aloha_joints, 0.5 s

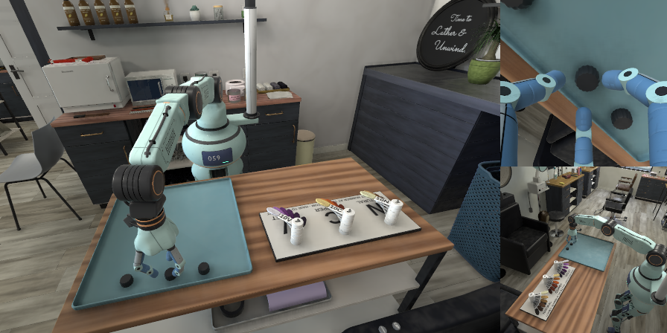R joints 15 71 29 1 73 -125, 690 -185 48, 4 -1 -100, -34 94 -3, 42, tips 0 -29 147, 26 15 146, -25 15 146. Torso joints 309. Base. Camera 1097 -42 567, -83 16 -53, 22 98 -3
[0.257, 1.234, 0.510, 0.022, 1.265, -2.178, 0.30, 0.000, -0.029, 0.147, 0.026, 0.015, 0.146, -0.025, 0.015, 0.146, 0.309, 0.000, 0.000, 0.000]

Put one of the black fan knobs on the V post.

[0.254, 1.251, 0.549, 0.022, 1.210, -2.175, 0.30, 0.000, -0.029, 0.147, 0.026, 0.014, 0.146, -0.026, 0.015, 0.146, 0.309, 0.000, 0.000, 0.000]
